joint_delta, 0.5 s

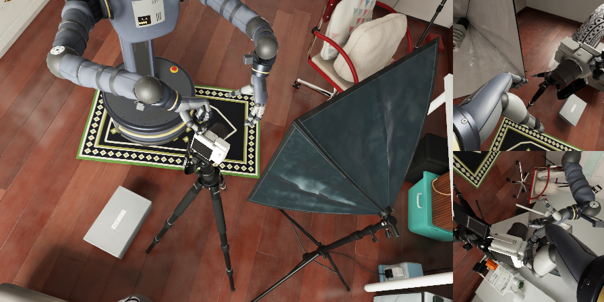R joints 103 28 -85 64 -60 56 71, 715 -64 962, 80 24 -55, -43 87 -24, 0, tips 16 40 105, 20 50 107, 7 45 61, -10 43 55, -22 42 50. L joints 82 25 -48 73 69 -89 58, 661 98 907, -16 -53 -83, -96 -10 25, 96, tips 15 12 123, 21 -106 124, 4 -106 125, -13 -107 122, -28 -104 102. Torso joints 450. Camera 1125 -356 1817, -33 32 -89, 48 86 14

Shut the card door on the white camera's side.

R511498504492506521501560t498453520i495552518m500499511r500498508l501497509 L500499500495500501497500
